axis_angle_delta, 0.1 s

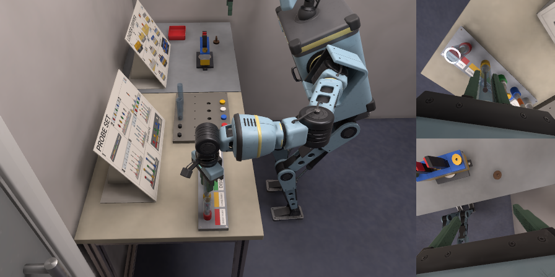R 380 -441 218, 0 0 -100, 0 -100 0, 110. L 510 591 84, 1 0 -100, 52 -86 1, 24. Base. Camera 516 1237 935, -1 -71 -70, -100 2 0

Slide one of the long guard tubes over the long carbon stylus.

right position: 0.0 0.0 0.0
left position: 0.0 0.0 -0.3; gripper: 0.0
base: 0.0 0.0 0.0
